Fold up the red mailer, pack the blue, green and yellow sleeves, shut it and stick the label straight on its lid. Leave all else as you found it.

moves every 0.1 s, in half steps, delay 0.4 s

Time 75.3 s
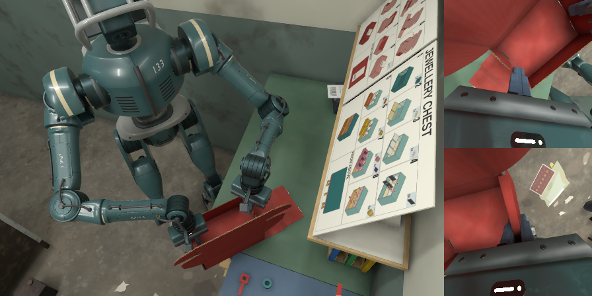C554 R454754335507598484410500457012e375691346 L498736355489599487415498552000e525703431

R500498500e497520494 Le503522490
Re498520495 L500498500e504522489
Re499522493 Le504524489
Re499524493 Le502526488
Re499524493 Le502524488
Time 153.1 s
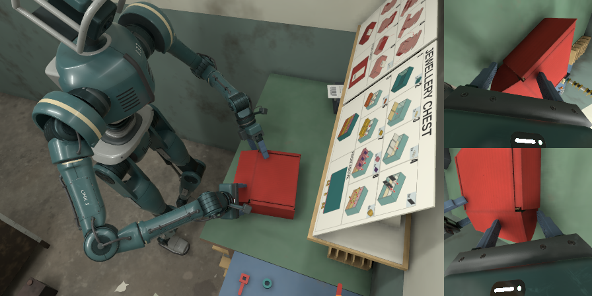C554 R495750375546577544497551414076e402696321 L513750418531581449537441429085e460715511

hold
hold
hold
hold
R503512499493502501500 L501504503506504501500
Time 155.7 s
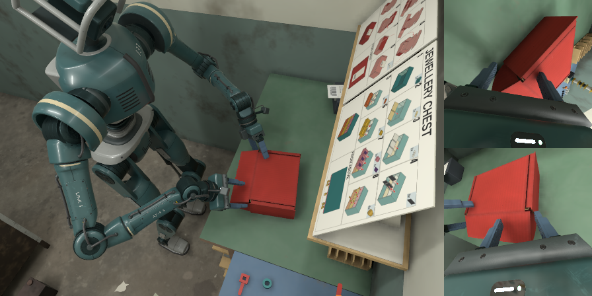C554 R497741375572567518501524403066e393704326 L513750418529582451536443426085e462715510

R525484509492508523500
R527482508492508523500
R528484511492510523500
R530486512491510525500
R530488512491508525500
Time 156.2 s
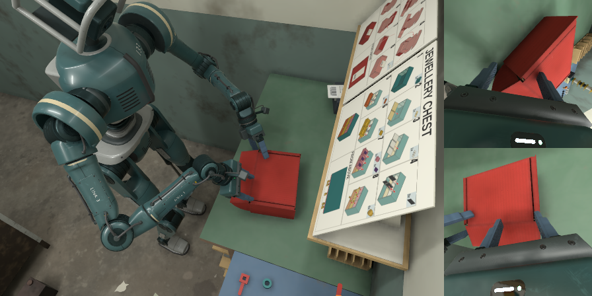C554 R503736377556583506489515402066e412703331 L513750418529582451536443426085e462714510

R535488515492508523500
R554504523494508519500
R574522532494506515500
R579536535
R570544530
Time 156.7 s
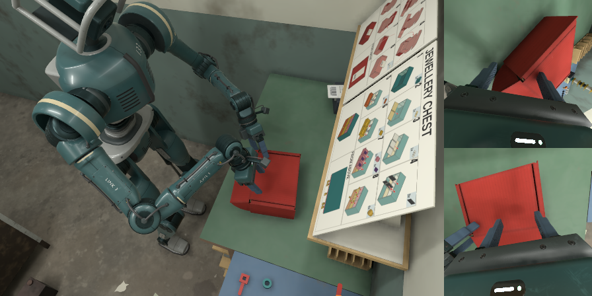C554 R511733381536593495479503402066e431697342 L513750418529582451535443426085e462714510

R541548516
R516546504
R504530500
hold
R501522498499500502500
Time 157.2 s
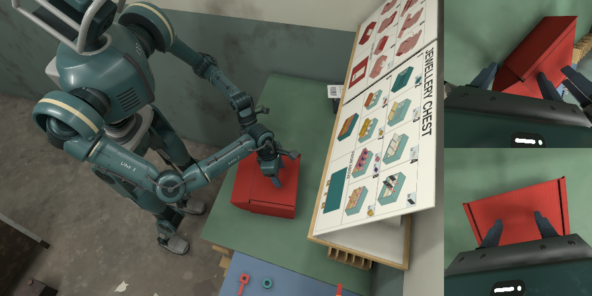C554 R528742388529595491476498403066e446692360 L513750418529582451535443426085e462714510

hold
L499506502505502503460
R503524499 L494474503510506499460
L484442505516510495460
L473444492525518484460
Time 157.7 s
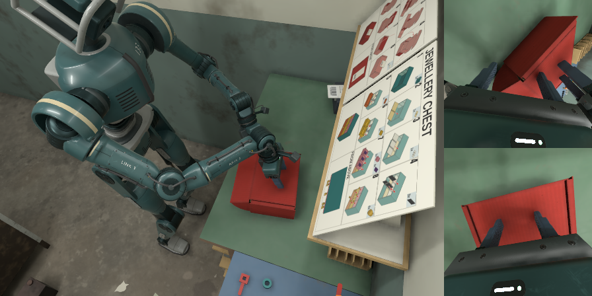C554 R529743388530595493477500403066e445693360 L513750418529582451536443426085e462714510

R500526500 L459472479535526478460
L451490473539530476460
R500528500 L449492472540530474460
L451492473540530474464
R500530500 L452492471539528476500
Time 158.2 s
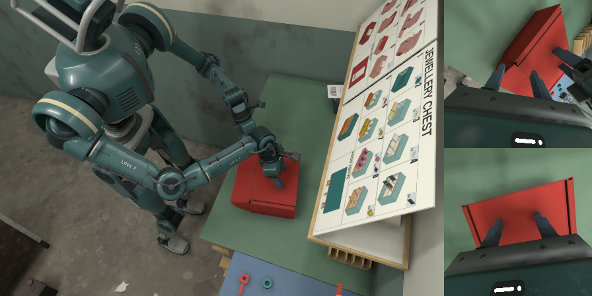C554 R529743388530595493477500403066e445693360 L506740416532587463520455413045e467712506

L453502465539528476500
L459516454535526478500e512492422
R500532500 L481542439521518487500
L505562434507506495500
L515562456501500498500
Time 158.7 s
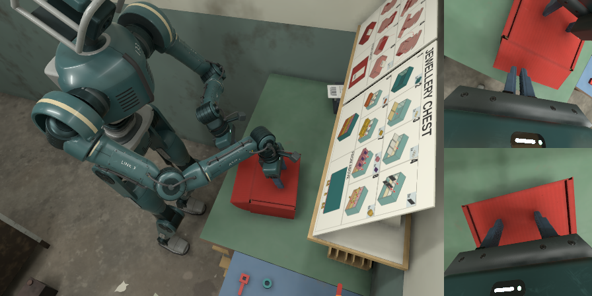C554 R529743388531595493477500403066e445693360 L492738408547587484486490401000e473711488

L520550481498500495500
L521538496496500491500
L523532497495500488500
L525528496495500484500
L530526496495500481500
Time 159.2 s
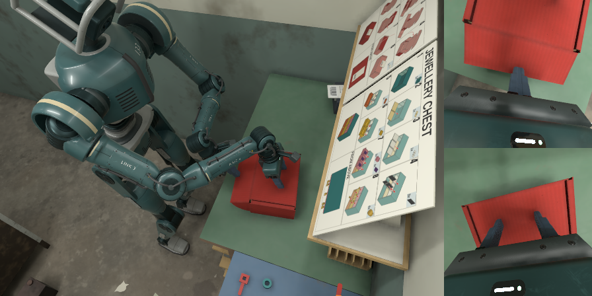C554 R529743388531595493477500403066e445693360 L491750396555583490478502402000e471712476

L534524496495500481500
L540522495495500484500e505496498
R498534499 L542516494498498487500e510494494
L545512493499498490500e508494493
L547508494e510492494
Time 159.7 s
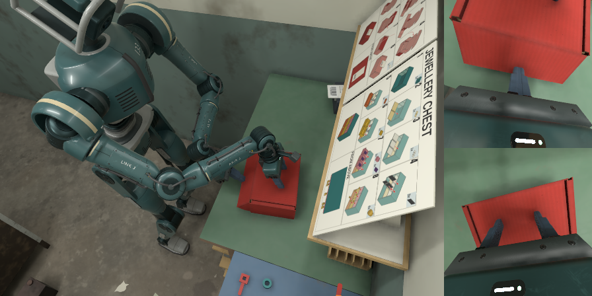C554 R529743388531595493477500403066e445693360 L496756395567572485478501402000e469713477

L548504492
L535502494
hold
L521498500
hold
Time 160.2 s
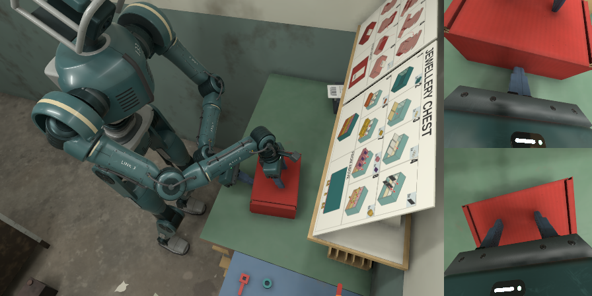C554 R530743388532594492477500403066e446693360 L504759393572568485478501402000e471712475

R488532498 L516494504499498497522
R488526498 L490478526502498497500
R488518498 L462464552507500492500
R489510499 L465458575522502485500e509498546
R492504498 L493452590536504477500e522484542
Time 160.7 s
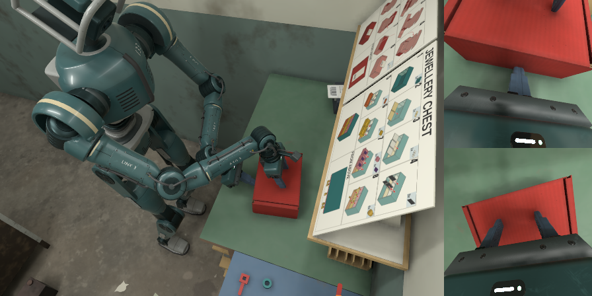C554 R531743389533594492476500403066e445693360 L505758393572568485478501402000e471711476

R495496497 L514450597542504473500e530476544
R497488496 L522454600543506472504e530474549
R499482497 L533456596544508474500e532468553
R500482500 L542460592543508476500e534460558
R500484500501500503500 L553466589541510480500e531454563
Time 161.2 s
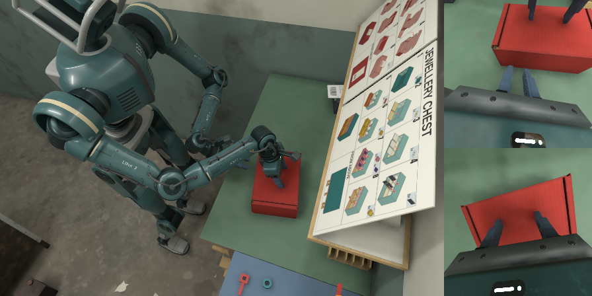C554 R529743389530595492476499403066e445693360 L501746413582557497477527406022e475709487

R498484499501500503470 L564470586542512482500e528448568
R497484498 L570474583540512486500e524444571
R497484496501500503500 L573478578537514487500e518442570
R497484496 L573478575536514488500e512442569
R497482498501498503500 L576478577536514488500e506442567
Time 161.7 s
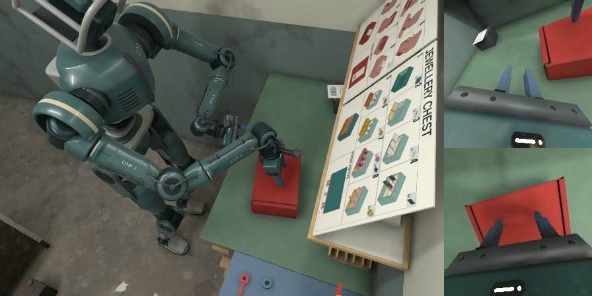C554 R529738388529596492476499403063e446691359 L513736438593537506479565427026e484698504

R496484495501498503500 L575480574536514488500e499444564
R496484495501500503500 L575480574536514488500e493446558
R496486495500500504500 L574478576536514488500e489446556
R496486495500498504500 L574478573534514489500
R496484495503498504500 L577480575534514489500
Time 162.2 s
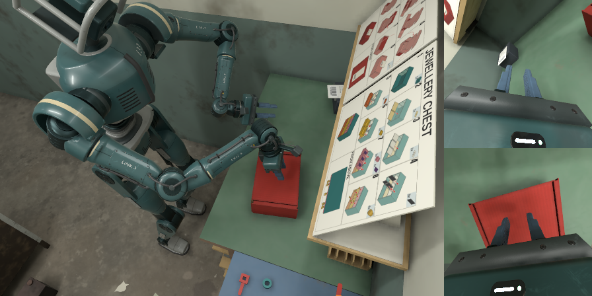C554 R528733387526596493477499403036e447689358 L534730459597524504480588458026e487682523

R496484495503500504500 L579484572534512489500
R496484495500500504500 L586492564528510491500
R496484495500500504500 L590504552520508493500
R496484495500498504500 L596516542511504497500e515500481
R496486495501498503500 L592524528503502499500e524510465
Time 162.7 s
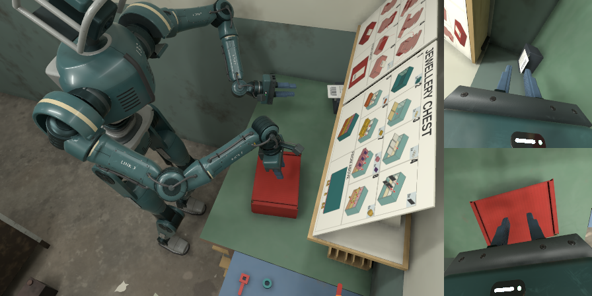C554 R527729386523597494478499402036e448687357 L555725479599513497487599492026e483670536

R497492496501500503500 L557516513e521508471
L519508504e510504487
Le501502498
hold
hold
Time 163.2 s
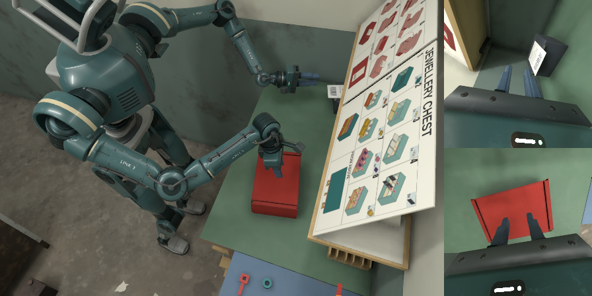C554 R526725385520598495479499402036e448685356 L577729489599510494491600502026e486670532

hold
hold
L499502497
hold
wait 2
L511536497
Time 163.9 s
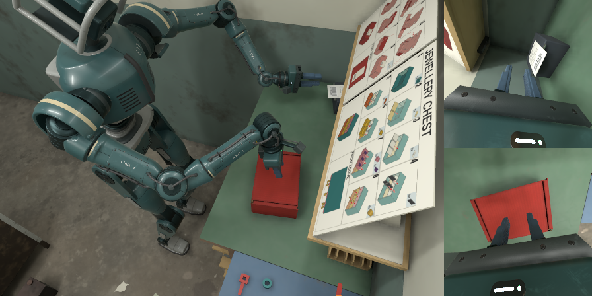C554 R526725385520598494479499402036e449685356 L578729489599510494490600502026e486671531

L524570493500502500500
L535574490
L541556493500502500500
L547534494
L549518495
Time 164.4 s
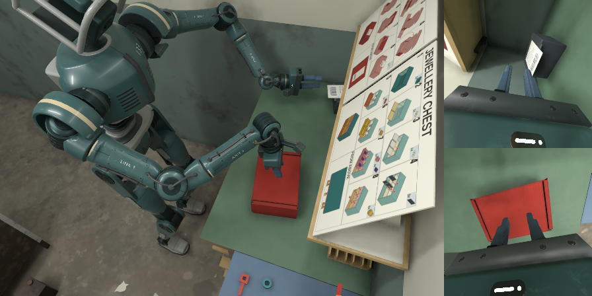C554 R526725385520598494479499402036e449685356 L580737488599510493490600502026e488676526

L531506499
L509500500
hold
L502498501500500500474
hold
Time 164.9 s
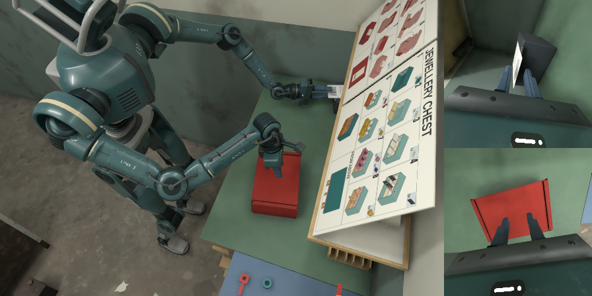C554 R526725385520598494479499402036e449685356 L591746487599510492490600502026e490685512

L500500500
hold
hold
R502500501
hold
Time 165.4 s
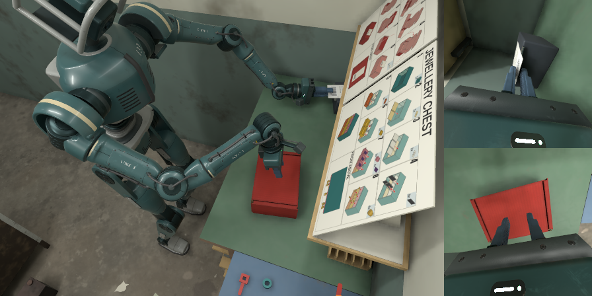C554 R526725385520598494479499402036e449685356 L592745487599510492490600502003e490685512

hold
hold
L486482501
L469456503e501450556
L436444503e490442575
L416452499
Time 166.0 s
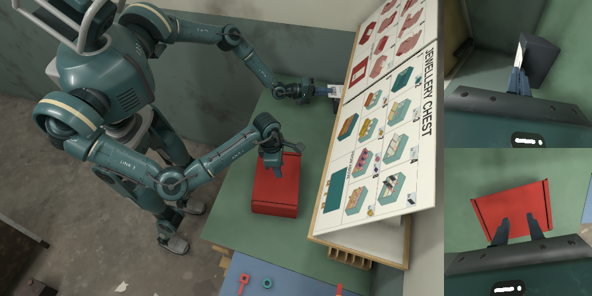C554 R526725385520598494479499402036e449685356 L592744487599509492491600502000e490685512

L411468480
L412476457
L419484436
L429492426e505510487
L433496419500502500500e513514473
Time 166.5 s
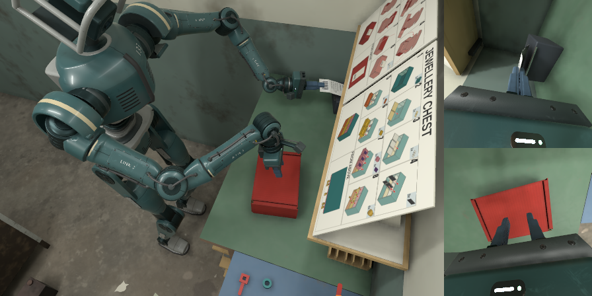C554 R526725385520598494479499402036e449685356 L577734487599510493490599502000e486673529

L434498417e514518467
L434498417e514528459
L436498418e514528455
L436498418502502501500e512530450
L436498418e511532444
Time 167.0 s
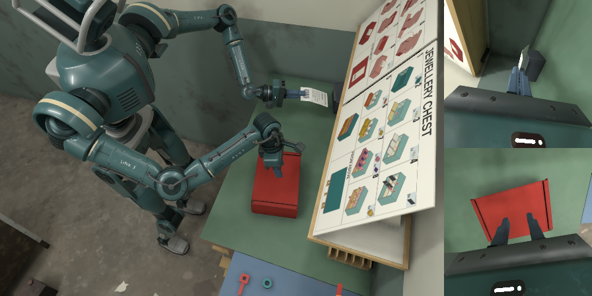C554 R526725385520598494479499402036e449685356 L556730468599510492490599502000e488675526

L436498418e509534439
L434498417e506536432
L435498420500502500500e502536430
L436498418e497534427
L439498416e492534420
